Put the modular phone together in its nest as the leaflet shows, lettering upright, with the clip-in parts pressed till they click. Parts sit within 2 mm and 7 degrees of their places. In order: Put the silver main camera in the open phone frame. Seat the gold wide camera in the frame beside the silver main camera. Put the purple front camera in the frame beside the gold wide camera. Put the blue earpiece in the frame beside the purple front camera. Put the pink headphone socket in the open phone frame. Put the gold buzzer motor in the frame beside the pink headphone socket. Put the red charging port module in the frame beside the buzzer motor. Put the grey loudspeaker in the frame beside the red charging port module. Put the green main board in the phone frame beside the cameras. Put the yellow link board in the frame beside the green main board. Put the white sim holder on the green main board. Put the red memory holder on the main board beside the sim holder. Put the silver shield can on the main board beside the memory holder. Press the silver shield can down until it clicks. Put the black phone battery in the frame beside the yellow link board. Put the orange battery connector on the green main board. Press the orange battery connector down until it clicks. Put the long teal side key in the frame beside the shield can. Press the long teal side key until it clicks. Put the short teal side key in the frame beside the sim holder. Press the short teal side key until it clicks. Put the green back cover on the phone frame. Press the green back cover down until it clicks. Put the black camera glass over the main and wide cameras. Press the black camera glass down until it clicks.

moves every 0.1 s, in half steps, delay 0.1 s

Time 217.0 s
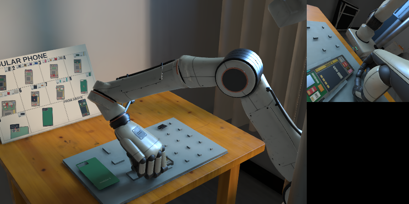C527 R494686494500600500585500447000t524556654i527576657m509562600r486557589l470556581e551587467

R502488499m500500496r500501496
R502478499501496502500m500500496r500501496l500501497
R501470502500488500500i501495497m500500496r500501496l500501497
R497468505502474499500m500500496r500501496l500501497
R496474509504456499500m500501496r500501497l500501497
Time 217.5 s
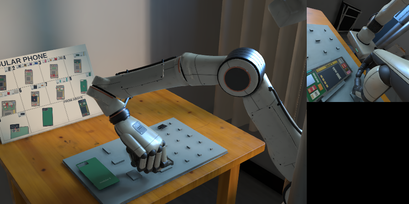C527 R493680495499600500589501453000t524556655i527576657m509562593r486558583l469558575e552586466

R497480511504440499500
R494486516504426499500m500502498r499502498l500501498
R495490518506422498500
R494496516506422500500
R494498516507420502500
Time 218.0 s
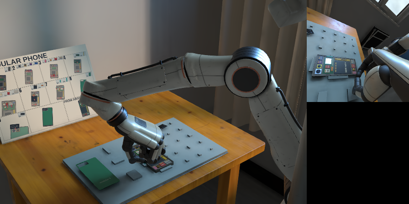C527 R492676499498600502599501514000t524556655i527576657m509564590r485560580l469559572e554583459

R497498518507420502500
R497496518505420503500
R495496518505422503500
R495498518503422503500
R495498518504420505500
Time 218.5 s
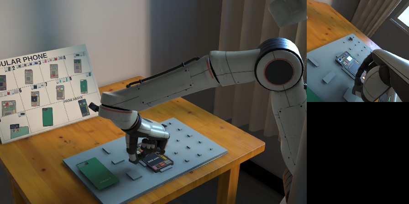C527 R489676504495600503563501578000t524556655i527576657m509564589r485560580l469559572e568576452

R495498520504420505500
R497498520502420506500
R495498518500422506500
R495496520500422508500
R497496518500428508500
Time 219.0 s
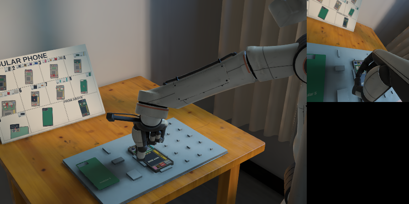C527 R487677509491600498492502600000t524556655i527576657m509564589r485560580l469559572e588571448

R498496513500444506500
R498498513500456506500
R498498513500458506500
R499496511499462504500
R499496511499466504500
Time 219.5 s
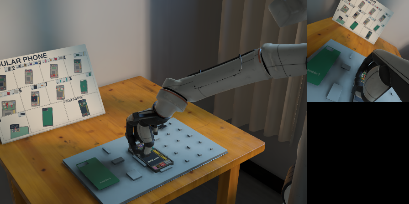C527 R486677512491599492445501583000t524556655i527576657m509564589r485560580l469559572e596570447

R499498511499470504500
R501500510499472502500
R501498510499472502500
R498498509497470503500
R496498509497468503500
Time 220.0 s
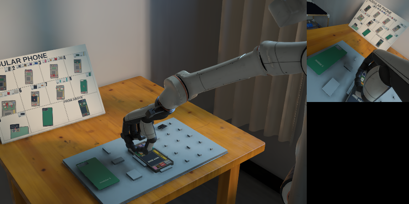C527 R485676515493599490423501564000t524556655i527576657m509564589r485560580l469559572e595570448

R496500509499466502500
R497498511499466502500
R496498509497466503500
R495498512497458503500
R496498514496450501500
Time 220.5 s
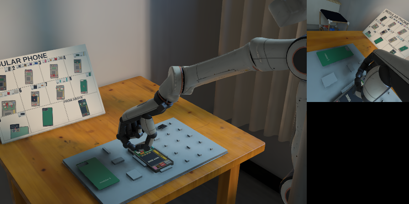C527 R484676517496599486406501535000t524556655i527576657m509564589r485560580l469559572e589571454

R494498516494444500500
R492500517494434500500
R491500519494426500500
R492500517494430500500
R494500514496440499500
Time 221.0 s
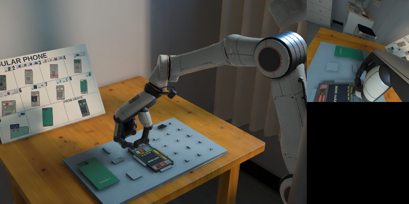C527 R482676521506599485403502476000t524556655i527576657m509564589r485560580l469559572e576577470

R496500509495458497500
R499500504497476497500
R502500501498490499500
R502498499
hold
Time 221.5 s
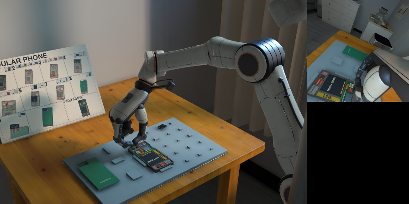C527 R482676523511598485414502449000t524556655i527576657m509564589r485560580l469559572e567584481

hold
R505504494498500499500
R508510491497500497500
R507518490497500497500
R507522488498498499500
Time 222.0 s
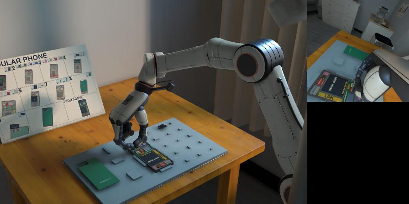C527 R482678522513598483414503450000t524556655i527576657m509564589r485560580l469559572e566584481

R507522490
R507514494
R504506499
R502502499
R502500499
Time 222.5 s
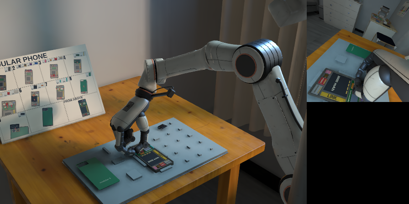C527 R483683521513598482414502449000t524556655i527576657m509564589r485560580l469559572e566585482

R501500502
R501500502502500501500
R502502499506500505500
R503500497508500506500
R503500497508500506500
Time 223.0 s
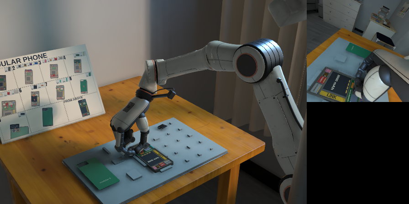C527 R483684521511598485414502449000t524556655i527575657m509564589r485560580l469559572e566584481

R506500498
R506500500503500503500
R506500500509500508500
R505498496516500512500t501504498i500496498r500501499
R505498496514500511500t500501499i500499499r500501500
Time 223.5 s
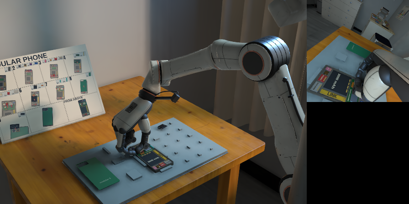C527 R483684521506600492414501449000t524556655i527576657m509564589r485560580l469559572e569582478

Rt500499500i500501500r500499500
Rt500498500r500499500
Rt500497500i500502500
Rt500496500i500503500
Rt500494500i499507500m500499502r500500502l500499502
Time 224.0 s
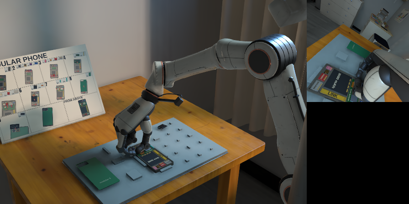C527 R483684521503600496414500449000t524554654i527577657m509564589r486560580l469559572e571580475

Rt500493500m500499508r500499505l501496504
Rm500497510l500499506
Rt500496501m499499510r500498509l502497506
Rt501498501m499500507l501499507
Rm500500503r500499506l501499506
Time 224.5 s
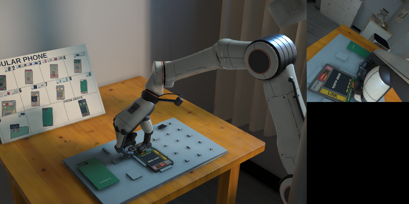C527 R483684521503600496414500449005t524546654i526584657m509561601r486557588l469556579e571580475

Rm500500503r500500503
Rt500500501r500500503
Rt500501501
Rm500501501
R501494498
R501488498500502500500t500501500
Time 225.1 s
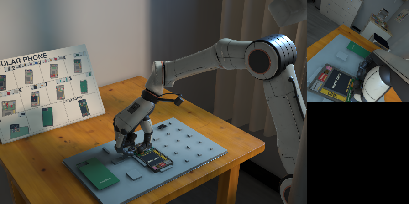C527 R483684521503600496414500449005t525547655i526584657m509562605r486557594l470556584e571580475

R500480500500508500500
R501474504501518502500t500499500i499503500
R498474507501536502500t499493500i498509500
R496478509501552504500t499487500i498514499
R495484510503564503500t498484504i497516504
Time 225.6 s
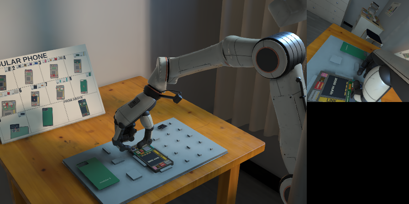C527 R482678522501600495405500467011t524544655i525590657m509562605r486557594l470556584e575577471

R495488512506572505500t496486511i497514511
R495494512506564505500t495491510i498508510
R496496509505554503500t497495506i499504506
R496498507505550503500t500498502
R495498506505542503500
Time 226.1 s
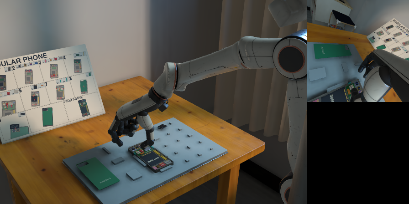C527 R480677526497600498403498525038t519526666i521607668m509562605r486557594l470556584e584572460

R497496505504532501500
R497496503504528501500t501500500
R497498503504528501500
R497500503504528501500
R497498505504528499500
